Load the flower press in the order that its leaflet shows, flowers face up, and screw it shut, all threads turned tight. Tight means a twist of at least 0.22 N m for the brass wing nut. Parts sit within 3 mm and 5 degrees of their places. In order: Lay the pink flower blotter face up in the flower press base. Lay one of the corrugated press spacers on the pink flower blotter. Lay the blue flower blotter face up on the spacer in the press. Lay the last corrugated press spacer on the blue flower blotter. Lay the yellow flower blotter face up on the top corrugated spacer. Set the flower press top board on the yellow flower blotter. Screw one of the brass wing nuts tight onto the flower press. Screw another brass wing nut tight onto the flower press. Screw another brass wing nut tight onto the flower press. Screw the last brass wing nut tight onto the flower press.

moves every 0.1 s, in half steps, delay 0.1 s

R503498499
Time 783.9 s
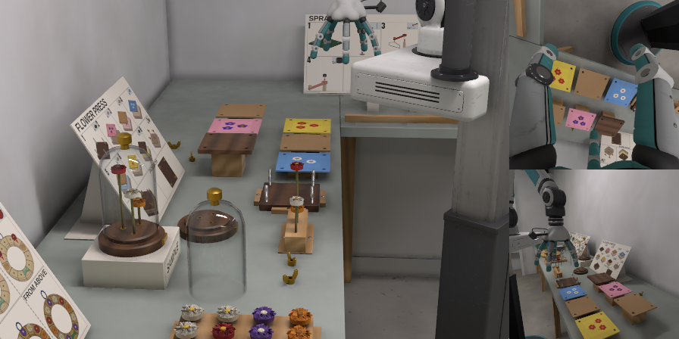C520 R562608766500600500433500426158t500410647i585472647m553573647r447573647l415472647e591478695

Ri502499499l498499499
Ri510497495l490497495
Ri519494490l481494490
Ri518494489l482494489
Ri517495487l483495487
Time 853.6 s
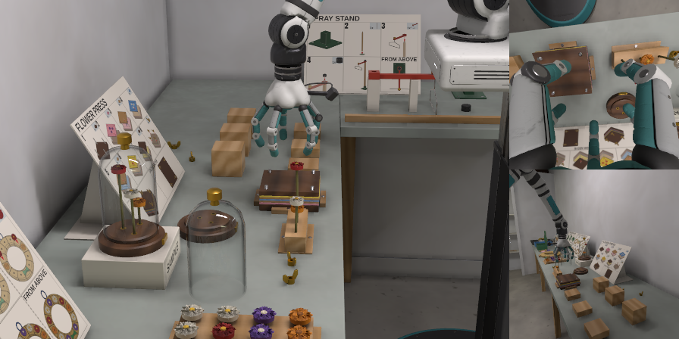C520 R518635656500600500412500453105t500435647i556482647m535547647r465547647l445482647e578493681

R499474414500428500500t500508500i489503500m493491500r507491500l511503500
R499476414500426500500t500509500i489503500m493491500r507491500l511503500
R501478413500424500500t500510500i489504500m493491500r507491500l511504500
R501480413500424500500t500510500i489504500m493491500r507490500l511504500
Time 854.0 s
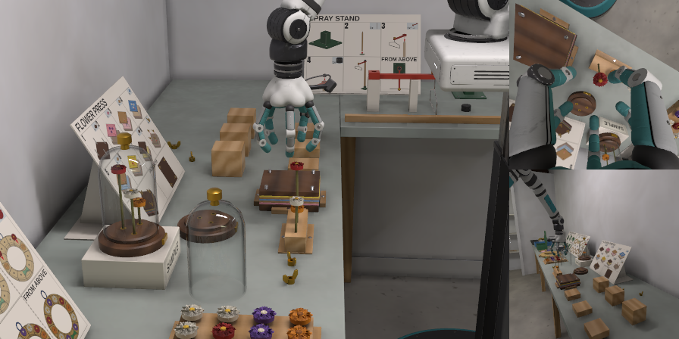C520 R517629637500600500450500413080t500446647i543486647m527537647r474536647l458486647e580494673

R500482412498426499500t500510500i489504500m493490500r507490500l511504500
R500482412498428499500t500511500i494502500m496495500r504495500l506502500
R500480412499430502500t500511499i494502499m497495499r503496499l505501499
R500480412499434502500t500511499
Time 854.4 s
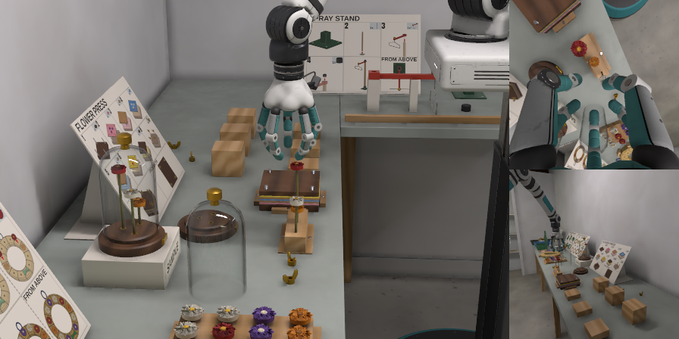C520 R517626617500600500505500400054t500459647i531490647m519526647r481526647l470490647e581499664

R500484412498438499500t500502500i496501499m497496499r503496499l504501499
R500486412498442499500t500503499i491503497m494492497r505492497l508503497
R500490412500450500500t500501500i499500500m500499500r500500501l500500501
R501498413499460502500t500501500i501500500m501500500r499501500l499500500
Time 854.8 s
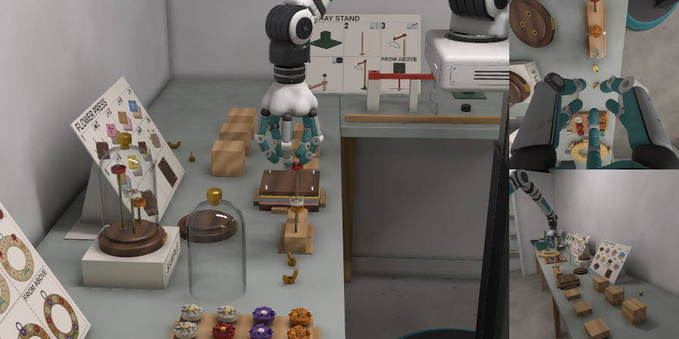C520 R516622596500600500551500414042t500467646i526492646m516522646r485521646l475492646e580506655

R502516423497478501500t500504499i497501499m498497499r502497499l503501499
R501532441t500500501i502499501m501502501r499502501l498499501
R500538468t500500501r499502501l498499501
R502540490t500503499i498501499m499499499r501498499l502501499
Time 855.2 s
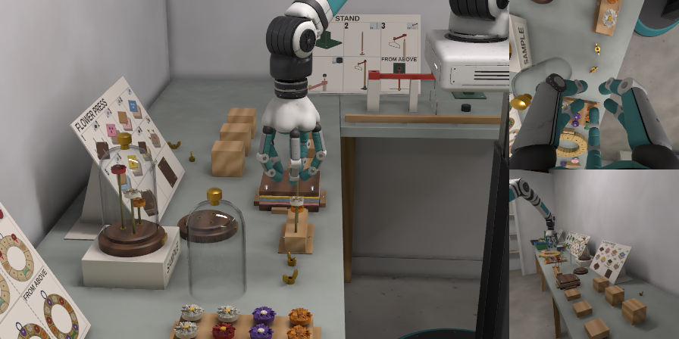C520 R516626579500600500567500426037t500470646i524492645m515520645r485520646l476492645e579517646

R502556501t500502500i502500500m501502500r499502500l498500500
R503574503i502499501
R501580503i503499501l497499501
R501578503m501501501
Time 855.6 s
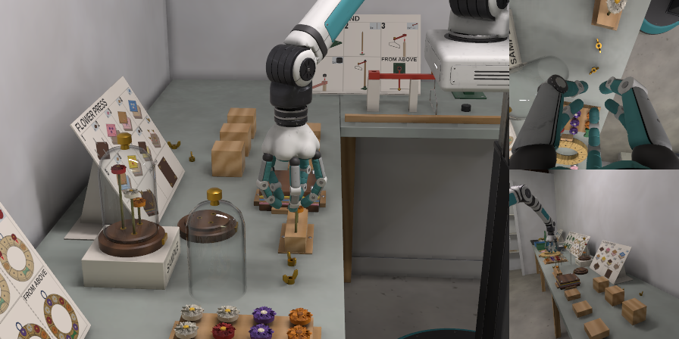C520 R516639578500600500566500425040t500471646i526492646m516522646r484522646l474492646e576525643

R503572503
R503568503
R502564501
R501560503
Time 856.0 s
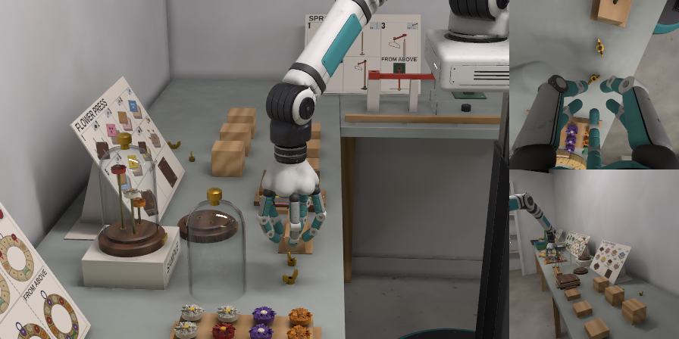C520 R516656578500600500566500425042t500471647i528491646m517523647r483523646l473491646e574536640

R503550503
R503538503
R502518501
R504504501
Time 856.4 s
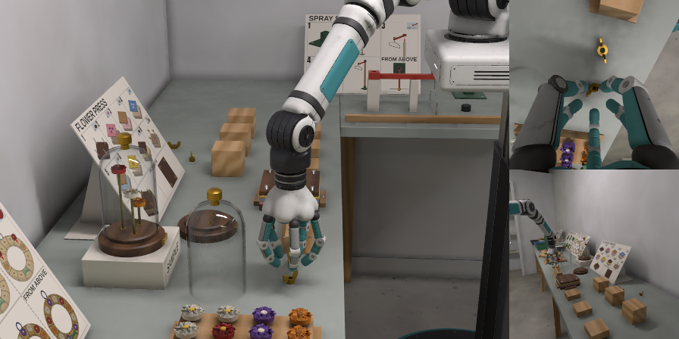C520 R516668578500600500566500425042t500471647i528491646m517523647r483523646l473491646e572545639

hold
hold
R499510502
R500522500
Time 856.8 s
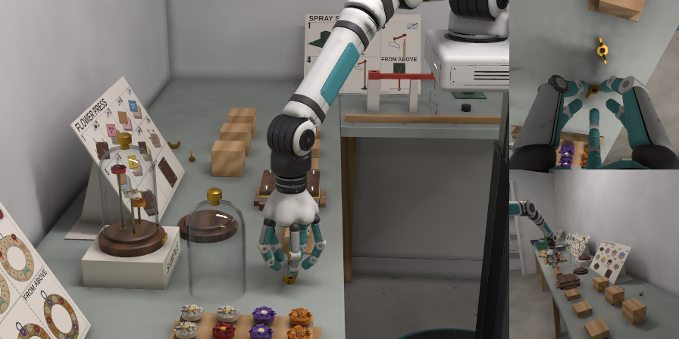C520 R516669578500600500566500425042t500471647i528491646m517523647r483523646l473491646e572545639

R502528501
R502526501
R501522503
R501514503
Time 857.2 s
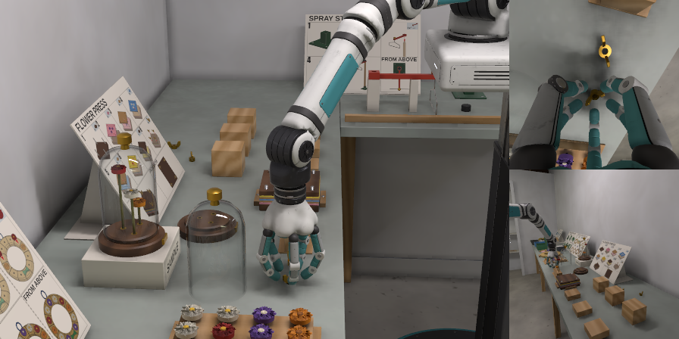C520 R516675577500600500566500425042t500471647i528491646m517523647r483523646l473491646e572551638

hold
hold
Rt500502500i499500500m499499500r500499500l501500500
Rt500505500i496501500m497496500r502496500l504501500
Rt500508500i492502500m495493500r505493500l508502500
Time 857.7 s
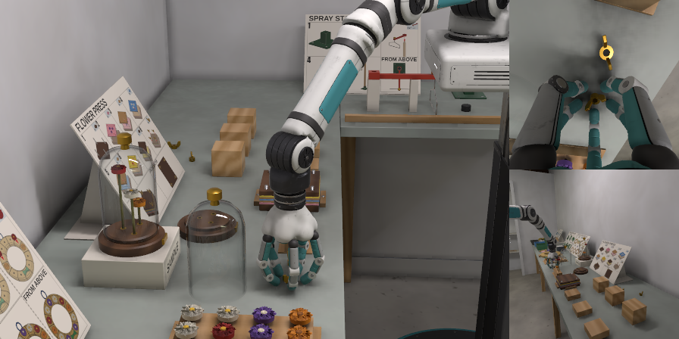C520 R515677577500600500566500425041t500472647i527491646m517523647r483523646l473491646e572553638

Rt500510500i490503500m493491500r506491500l510503500
Rt500511500i489504500m493490500r507491500l511504500
Rt500503499i497501499m498497499r502497499l503501499
Rt500506497i491503495m494492495r506492495l509503495
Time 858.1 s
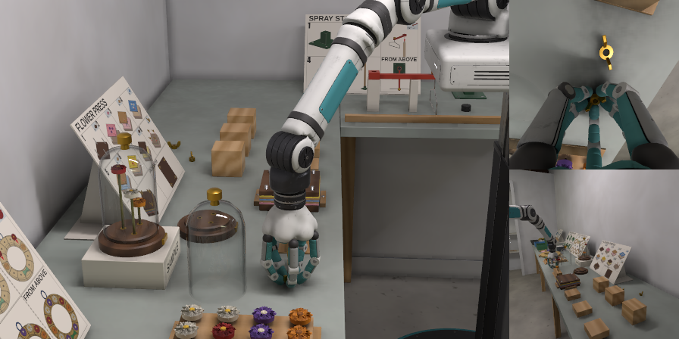C520 R516676577500600500566500425018t500484647i517494647m510514647r489514647l483494647e572553638

Rt500509494i485505490m491487490r509487490l514505490
Rt500510494i484506490m490486489r510486490l516506490
Ri489506493m490487490l512506493
Rt500507496r510488491l510506494
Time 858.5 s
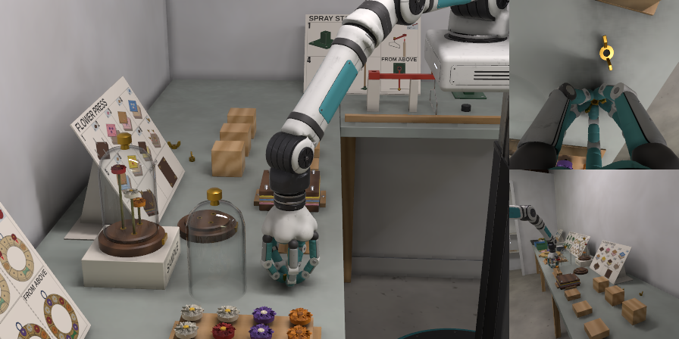C520 R515677577500600500566500425013t500488644i512494643m509512645r490512645l488494643e572553638

R504486501500494500500
R507476505500486500500i490507494
R518466513500482500500
R535462526500480500500
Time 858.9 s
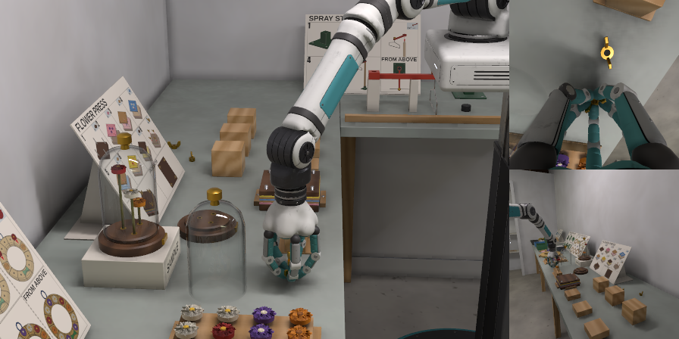C520 R516674578500600500571500430013t500488644i512494644m509512645r490512645l488494644e572550638

R555462540500478500500
R571470555502478501500
R583476564502476501500
R591480569500474500500
